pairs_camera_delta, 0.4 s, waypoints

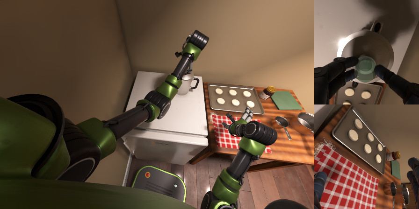R 440 73 683, 45 -33 83, 60 -57 -55, 126, tips 0 -75 146, 12 74 147, -12 74 147. L 185 -224 785, 0 55 84, 0 -84 55, 25, tips 0 21 144, 12 -21 146, -12 -21 146. Base. Camera 1578, 0 -55 -83

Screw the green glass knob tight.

R: position x=+0 y=+0 z=+1 rotation rx=-0.3 ry=+0.1 rz=+0.0 index index_x=+0 index_y=+0 index_z=+0 middle middle_x=+0 middle_y=+0 middle_z=+0 | L: position x=+0 y=+0 z=+0 rotation rx=-0.2 ry=+0.1 rz=+0.2 grip=+1 thumb thumb_x=+0 thumb_y=+2 thumb_z=+0 index index_x=+0 index_y=-2 index_z=+0 middle middle_x=+0 middle_y=-2 middle_z=+0 | base forward=+0 left=+0 turn_left=+0.0
